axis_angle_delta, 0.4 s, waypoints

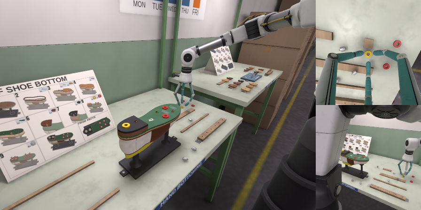R 514 -414 29, -1 0 -100, -57 -82 1, 32, tips 0 -22 199, 20 11 199, -20 11 199. Base. Camera 242 495 482, 39 -80 -45, -89 -46 5

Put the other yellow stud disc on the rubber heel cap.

position: 0.1 0.0 -1.8; rotation: -0.34 -0.92 0.21 0.3; gripper: 3.3; thumb: 0.0 0.0 0.0; index: 0.1 0.0 0.0; middle: 0.0 0.0 0.0
base: 0.0 0.0 0.0
